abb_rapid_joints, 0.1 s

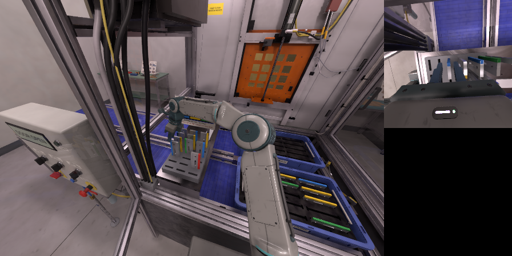R joints -12 44 52 72 -27 65 153, 518 447 1145, 2 28 -96, 100 -5 0, 27. Torso joints 588. Base. Head 16 35. Camera 8 175 1616, 78 23 -58, 28 -96 0
MoveAbsJ [-11.8,44.3,52.3,72.0,-26.9,64.8,152.6], vmax, fine, tool0;
g_MoveTo 27.1;
Set_torso [587.7];
Set_base [0.0,0.0,0.0];
Set_head [16.1,35.5];

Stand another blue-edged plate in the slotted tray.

MoveAbsJ [-11.8,44.8,51.8,73.0,-27.2,63.4,152.7], vmax, fine, tool0;
Set_head [16.0,35.5];
